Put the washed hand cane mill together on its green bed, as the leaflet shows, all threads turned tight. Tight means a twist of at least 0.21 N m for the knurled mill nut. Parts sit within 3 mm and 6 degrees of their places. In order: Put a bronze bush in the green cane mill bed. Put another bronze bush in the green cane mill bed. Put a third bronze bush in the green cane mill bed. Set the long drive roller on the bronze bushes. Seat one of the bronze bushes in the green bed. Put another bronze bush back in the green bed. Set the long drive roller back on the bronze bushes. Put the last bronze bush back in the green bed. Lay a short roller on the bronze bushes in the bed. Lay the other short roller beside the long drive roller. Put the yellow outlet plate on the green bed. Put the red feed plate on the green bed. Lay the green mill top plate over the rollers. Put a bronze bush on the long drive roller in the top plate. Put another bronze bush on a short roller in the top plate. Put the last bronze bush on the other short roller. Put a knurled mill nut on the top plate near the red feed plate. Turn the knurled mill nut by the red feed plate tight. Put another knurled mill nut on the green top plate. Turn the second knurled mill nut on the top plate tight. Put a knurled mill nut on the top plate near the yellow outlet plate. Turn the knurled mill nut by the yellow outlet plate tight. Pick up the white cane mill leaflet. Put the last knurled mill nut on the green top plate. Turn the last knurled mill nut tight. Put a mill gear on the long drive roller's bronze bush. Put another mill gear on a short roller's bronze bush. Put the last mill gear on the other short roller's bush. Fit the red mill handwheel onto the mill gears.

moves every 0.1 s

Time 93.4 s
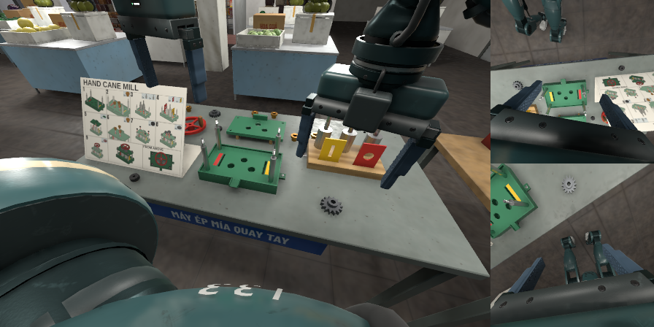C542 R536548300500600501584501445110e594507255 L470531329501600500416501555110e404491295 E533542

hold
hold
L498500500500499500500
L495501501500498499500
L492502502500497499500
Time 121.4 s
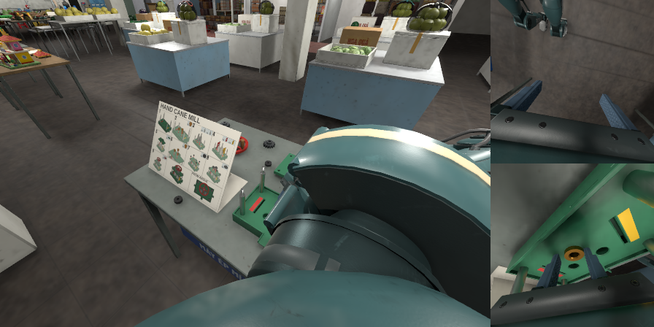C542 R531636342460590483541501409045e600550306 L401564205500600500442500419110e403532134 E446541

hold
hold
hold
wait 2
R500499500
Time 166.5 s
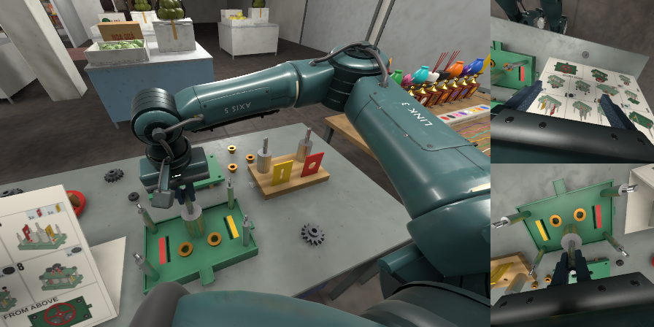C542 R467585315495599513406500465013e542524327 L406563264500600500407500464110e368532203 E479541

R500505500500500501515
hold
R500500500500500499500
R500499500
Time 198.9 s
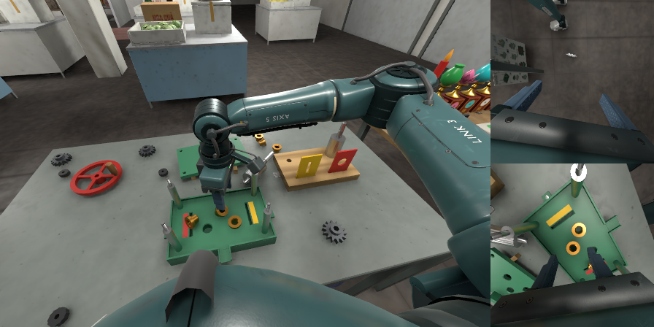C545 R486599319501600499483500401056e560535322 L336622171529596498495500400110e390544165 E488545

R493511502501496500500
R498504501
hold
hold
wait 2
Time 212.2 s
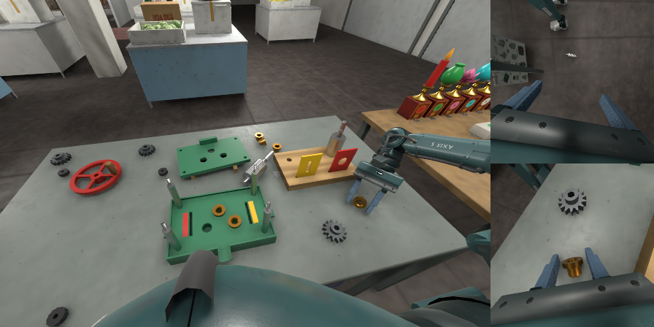C545 R586624327461580454424500565048e620547286 L336621171529596498495500400110e390543165 E488545

R506479506500498500500
R507473505500489500500
R506472502500478500503
R505473500500470500500
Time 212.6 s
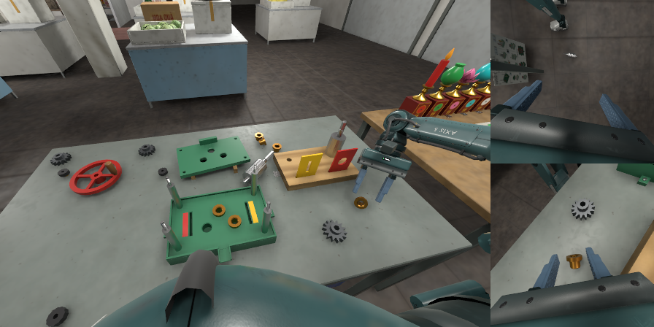C545 R588613329469580449414500552051e619545288 L336621171529596498495500400110e390543165 E488545

R505474499500467500500
R505475499500466500500
R505475499500466500500
R505476499500466500500
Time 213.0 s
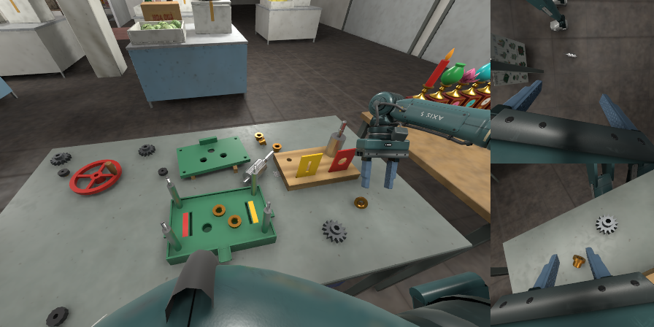C545 R591601329501580441400500497051e616542292 L336621171529596498495500400110e390543164 E488545

R505476499500466500504e495486506 Le499500500
R504476500499466500500e495478505
R502477499499466500500e496474503
R499482496500466500500e499479499
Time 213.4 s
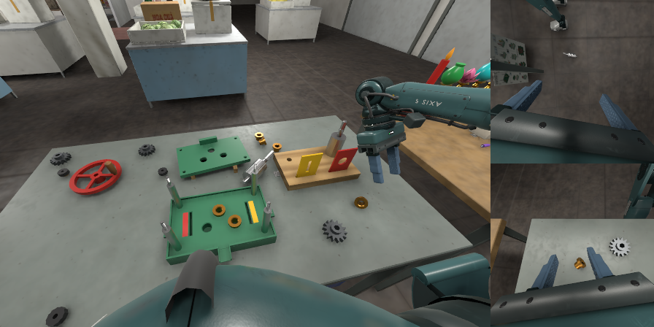C545 R592591328531580449414500448055e614533294 L336621171529596498495500400110e390543164 E488545

R496488494500465500500e501486497
R493493491499465500500e502491496
R490497489499466500500
R488500488500466501500
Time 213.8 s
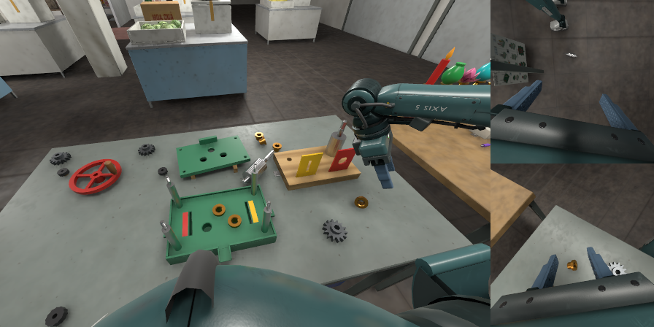C545 R589588325551580468447500415055e615529293 L336620171529596498495500400110e390542164 E488545

R488503489500467501500
R490508491500467500500
R492513495500466500500
R494518499500466501500
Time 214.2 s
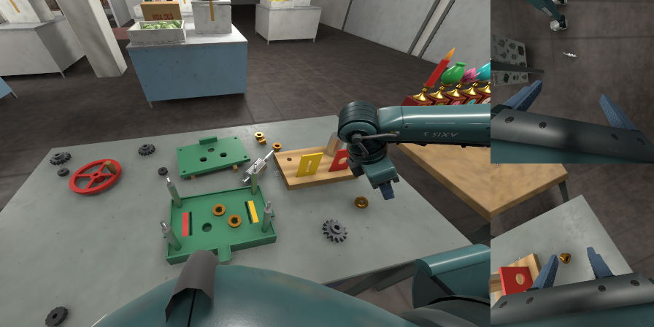C545 R584592321560580502502501400055e617530291 L336620171529596498495500400110e390542164 E488545

R496522502499466501500e508506490
R498524503499467500500e509506488
R498524504500466500500
R496524504500467501500
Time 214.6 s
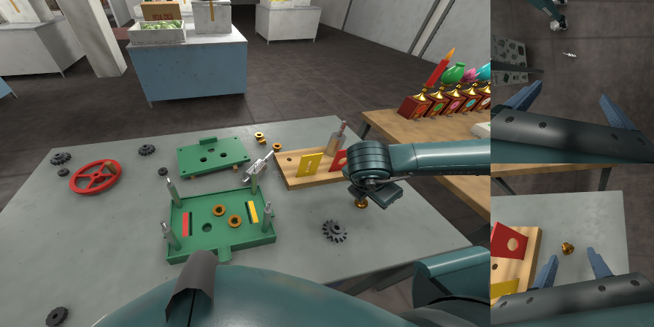C545 R583601322554580527545500411055e621534285 L336621171529596498495500400110e390543164 E488545

R496523503500469501500e516518474
R497517502501477501500e513516476
R498511502501484500500e509510482 Le500501501
R499505502500492500500
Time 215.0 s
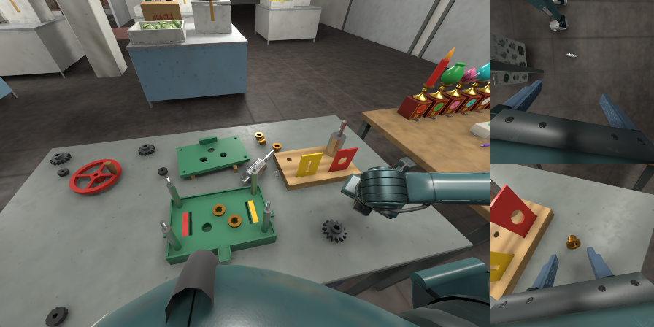C545 R582609324540580545575500434055e626540276 L336621171529596499495500400110e390543164 E488545

hold
hold
hold
R502503501498502502500
R505508504496503504500
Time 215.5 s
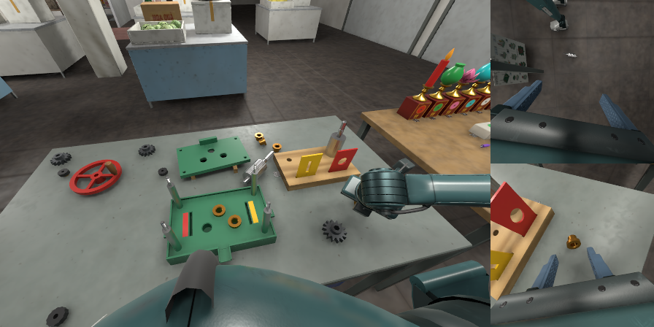C545 R582610324539581544575500434055e627540275 L336621171529596498495500400110e390543165 E488545

R508515507493505507500
R510519509491506509500
R509519509492506509500
R507517507494504506500
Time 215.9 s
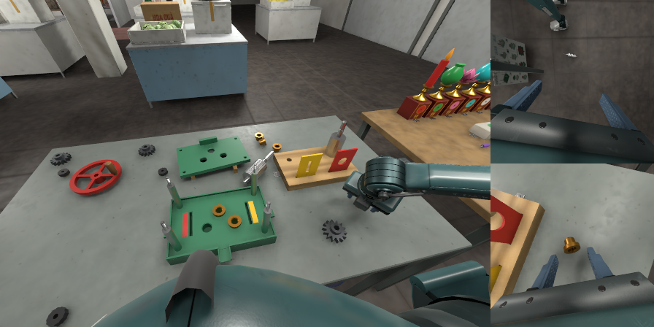C545 R585616327533588533570500429055e627540273 L336621171529596498495500400110e390543164 E488545

R505514504497502503500
R503511502
R502507501
R501502501500500500500
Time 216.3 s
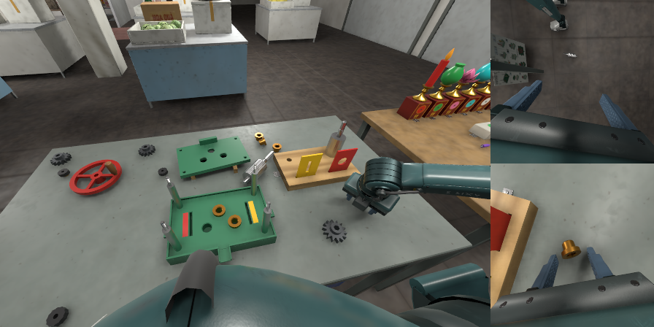C545 R587622329530591529568500427055e627541274 L336621171529596498495500400110e390543164 E488545

R500500500
R500500500500500500476
R500500500
hold
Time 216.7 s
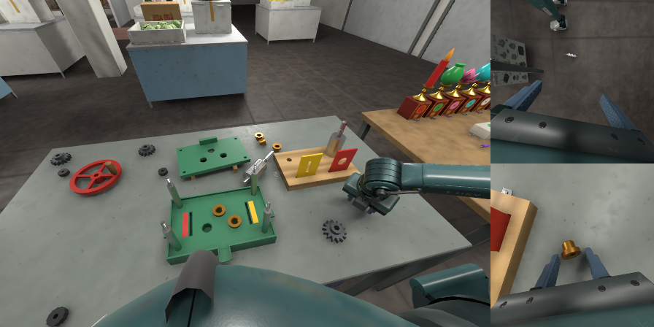C545 R588622329530591528568500426044e627541274 L336621171529596498495500400110e390543164 E488545

hold
hold
hold
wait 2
R499489500
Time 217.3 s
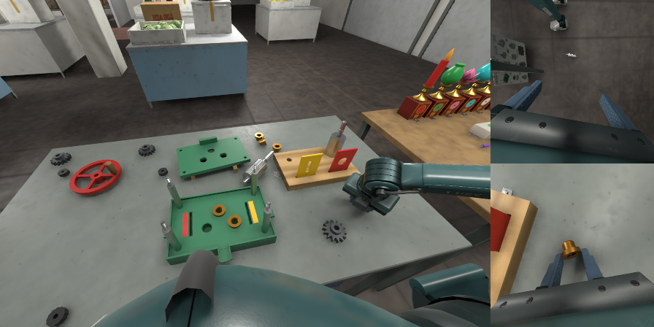C545 R588622329530591528568500426036e627541274 L336621171529596498495500400110e390543164 E488545

R495477499499499501500
R482465497495496504500
R469457495491493507500
R461451494489491508500
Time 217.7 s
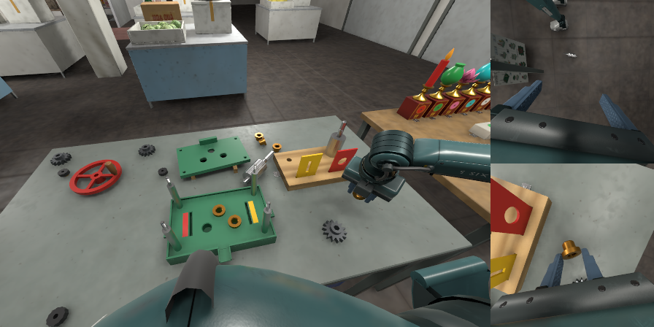C545 R578606327522595522573499432036e627539273 L336621171529596498495500400110e390543164 E488545

R458450492488490509500
R456450492487489510500e488479522
R455451492487489510500e486478525
R452456491487490509500e480477530
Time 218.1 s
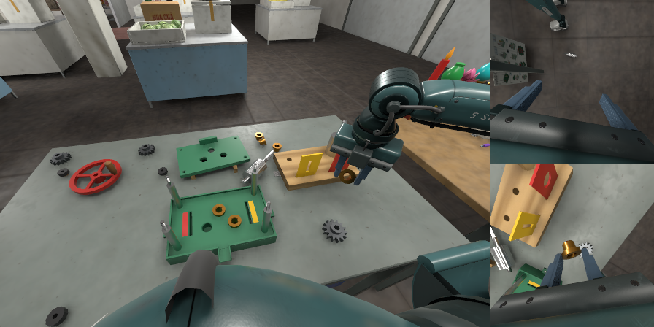C545 R559584324506600506583499444036e623531282 L336621171529596498495500400110e390543164 E488545

R446464489486490509500e474478535
R440474489486490508500e468478538
R438485488486490508500e461483539
R435493488486490507500e457488539
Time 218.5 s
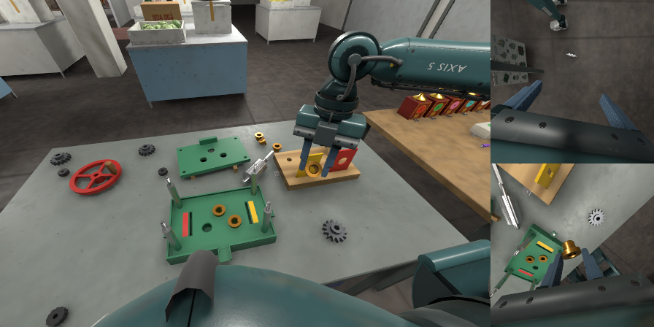C545 R533574318495599485591499458036e609522298 L336621171529596498495500400110e390543164 E488545

R434500488486490507500e452495538
R436507488485490506500e448503536
R437514488485490506500e445510533
R441524489485490505500e446519528
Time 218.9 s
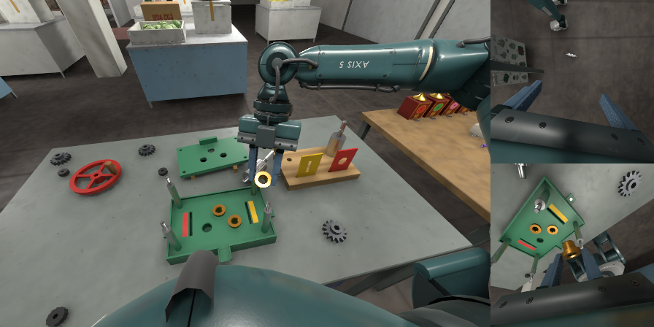C545 R506578313491592462596499473036e586522314 L336621171529596498495500400110e390543164 E488545

R446532489485490504500e446527523
R449539489485490504500e445533518
R452542490485490503500
R455543491486491503500
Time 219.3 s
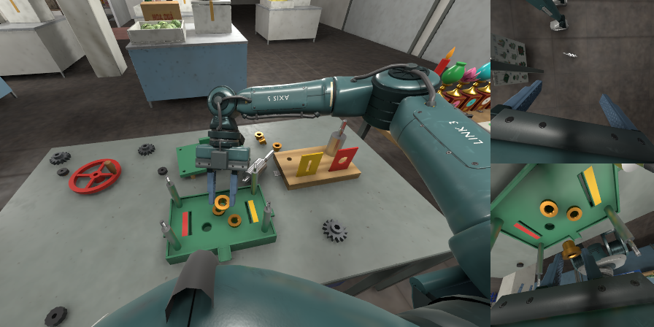C545 R484593308495580441599499489036e562535322 L336620171529596498495500400110e390543164 E488545

R460540492488492503500
R473534494492494502500
R488525498
R497514500499500500500
